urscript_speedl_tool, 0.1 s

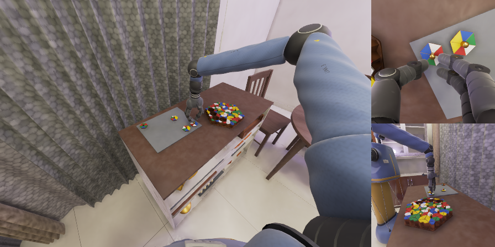R 57 598 711, -1 100 0, -96 -1 -26, 15, tips 0 -20 177, 15 18 178, -15 18 178. Base. Head -10 42. Camera 662, 0 67 74, 100 0 0

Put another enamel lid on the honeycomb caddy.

speedl(in_tool([-0.005, 0.001, 0.058, 0.00, 0.00, 0.00]), a=5)
rq_move(239)
set_thumb([0.000, 0.000, 0.010])
set_index([0.000, -0.010, 0.010])
set_middle([0.000, 0.000, 0.010])
set_base([0.000, 0.000, 0.00])
set_head([0.00, 0.00])
